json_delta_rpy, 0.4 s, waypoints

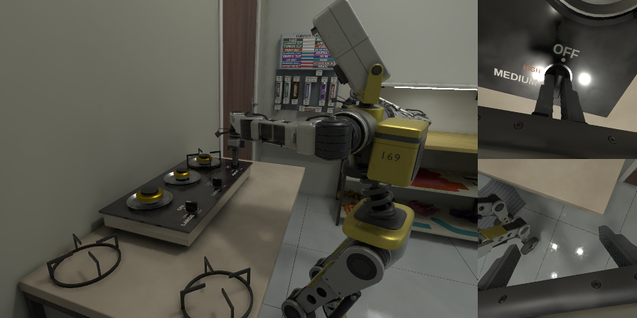R 274 -413 234, 28 38 -88, 81 -59 0, 110. L 570 -12 108, 1 1 -100, 42 -91 0, 11. Base. Camera -187 874 517, 61 -73 -32, -77 -64 2

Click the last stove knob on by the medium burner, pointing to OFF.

{"right": {"position": {"x": 0.3, "y": 0.0, "z": 0.0}}, "left": {"position": {"x": 0.1, "y": -0.1, "z": -12.4}, "grip": 0.00}}
